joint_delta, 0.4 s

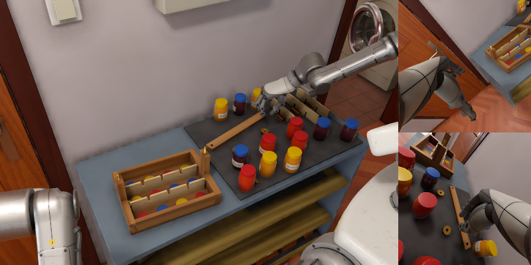R joints 111 83 -129 122 87 -15 6, 610 -306 126, 12 -3 -99, 63 77 6, 15, tips 16 35 135, 25 66 136, 7 66 136, -11 44 71. L joints 20 79 14 111 88 -87 7, 547 517 265, 0 0 -100, -94 34 0, 104, tips 9 10 133, 25 -112 135, 7 -113 135, -11 -113 131. Torso joints 635. Base. Camera 18 555 944, 55 -49 -68, -65 -76 2

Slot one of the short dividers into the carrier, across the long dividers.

R346529722362910329001499t500500500r500500499 L502501499499501499500500 T498 B500500500
